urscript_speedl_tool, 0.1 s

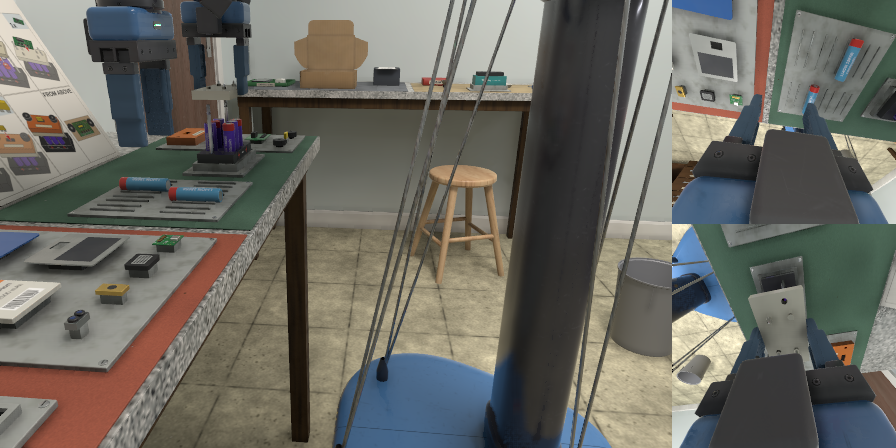R -183 72 829, 0 100 0, -100 0 9, 58. L -209 96 558, 0 100 0, 9 0 100, 58. Base. Camera 1001, 0 35 94, 100 0 0

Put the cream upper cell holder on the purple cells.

speedl(in_tool([0.005, -0.001, 0.003, 0.00, 0.00, 0.00]), a=5) # right
rq_move(115) # right
speedl(in_tool([0.000, 0.000, 0.000, 0.00, 0.00, 0.00]), a=5) # left
rq_move(97) # left
set_base([0.000, 0.000, 0.00])
